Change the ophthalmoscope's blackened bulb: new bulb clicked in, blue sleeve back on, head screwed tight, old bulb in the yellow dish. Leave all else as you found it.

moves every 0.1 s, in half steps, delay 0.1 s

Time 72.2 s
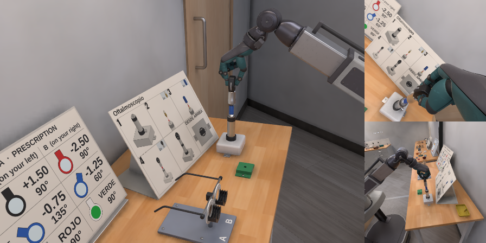C526 R538596519499600500406500534015t515532622i524561623m506561623r492529564l483531556e585559504

hold
hold
hold
R500504503
R498508504
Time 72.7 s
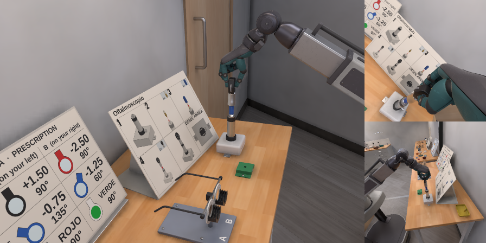C526 R537597519500600500406500534015t515532622i524561623m506561623r492529564l483531556e585560504

R498514504
R500520503
R501524502
R501526502
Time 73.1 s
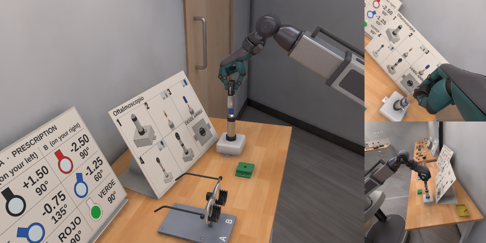C526 R537600519500600500406500534015t515532622i524561623m506561623r492529564l483531556e584562504

R500524503
R500522503
R501518502
R501514502i497488496m500489495r500500498
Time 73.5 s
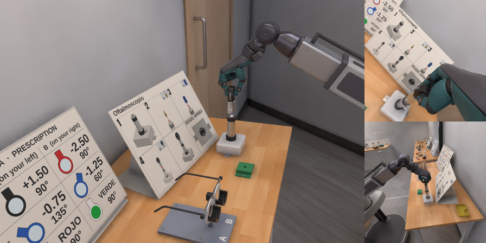C526 R537605519500600500406500534015t515532622i524561623m506561623r492529564l483531556e585567504

R500508503
R500506503500506500500
R501506504499544498500
R501504504499586498500
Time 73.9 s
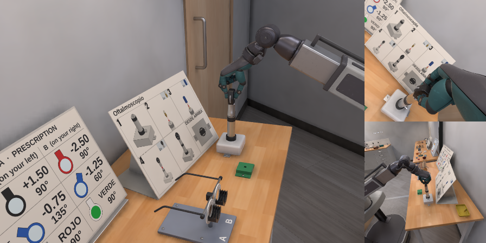C526 R537607519500600500408500540014t515532622i523562622m506561622r492529564l483531556e584569501

R500504503502606499500
R500504503502604499500
R500504503503566500500
R500504503502526499500
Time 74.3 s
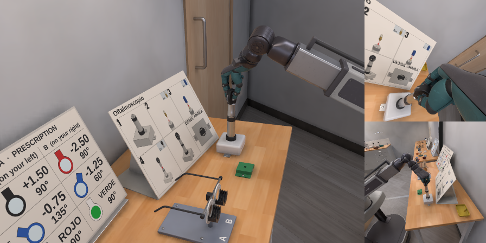C526 R537607519500600499451501587015t515532622i523562622m506562622r492529564l483531556e576568490

R501504504
hold
Rt502518494i499491498m500491497r500500499
R501504504500498500500t501506498i500497499m500497499r500500499
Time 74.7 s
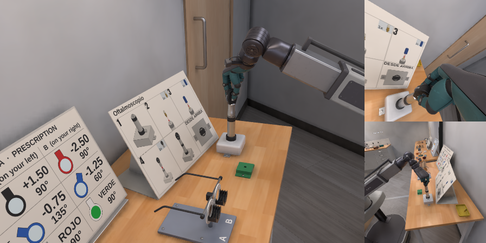C526 R537607519500600500461500592015t515532622i523562622m506562622r492529564l483531556e573568489

Rt500499500i500500499m500501500r499500500
R500502503i500501500r499500500
R500502503m500501500r500500499
Rt500500499i500501500m500501500r501500500
Rt500497500i500503500m500503500l500500501
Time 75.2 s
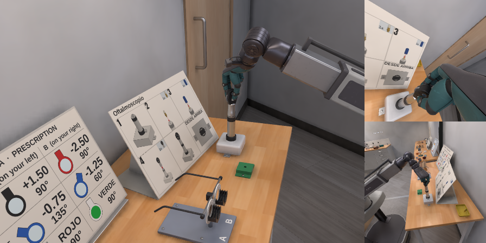C526 R537608519500600500460500592019t515530622i523564623m506563623r492529564l483531556e574569489

Rt500493500i500507500m500507500r500500503l500499504
R501500502t500490500i500510500m500510500r499501506l500499507
R503496500500502500500t500493500l500500505
R506492501t500497500i501504500r499502509l500501508
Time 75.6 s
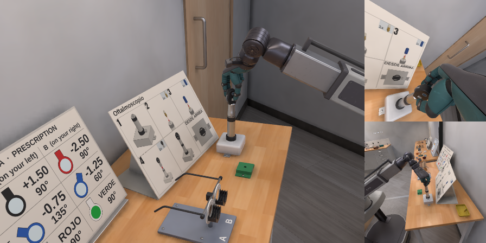C526 R537608519500600500460500592035t515522622i523572623m506572623r492529569l482530561e574569489

R514492500
R524494500500498500500r499502506l500501504
R536496499500492500500l500501502
R543498495500488500500l500501502
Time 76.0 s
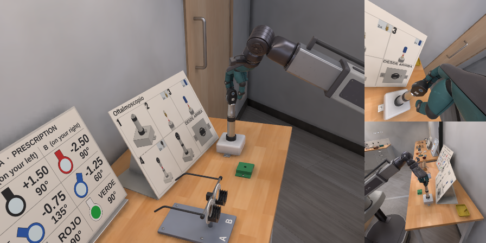C526 R541606518500600500459500591039t514520622i524574623m506574623r491531577l482532567e576568488

R537500484499486498500l500501502
R526500474499484498500i499497500
R510500469498484501500i499496500l500500502
R493500469498484501500i499495500
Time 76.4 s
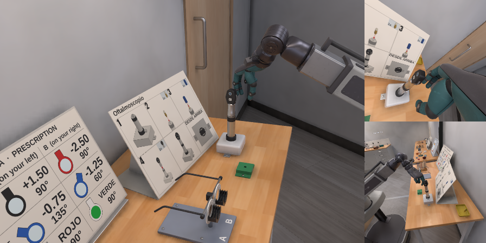C526 R548606514500600500449500586040t514520622i524577623m506574623r491532578l482532569e586568486

R473500468499484498500i500495500
R459500470500482500500
R457502484500482500500
R457504498500482500500i501502500
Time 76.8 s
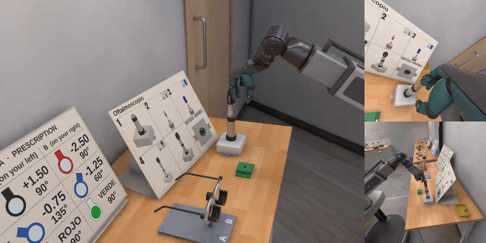C526 R543605507500600501439499580035t515520622i523571623m505569622r491532578l482532570e585568482

R462504519497482500500m501508502
R474502536497484500500i500502500m501508502
R493502542498484501500m501507501
R509502545500484500500m500505501
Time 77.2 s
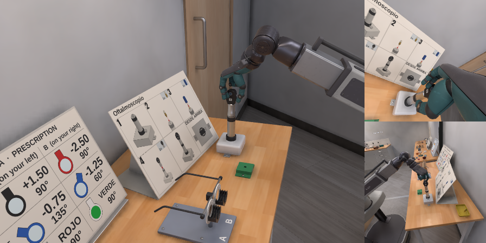C526 R536606510500600500430500571038t515521622i524573623m507574623r491532578l482532570e580568486

R526500548500484500500
R536500548500484500500
R540502540498486501500m499499500
R540500526498486501500m499497499
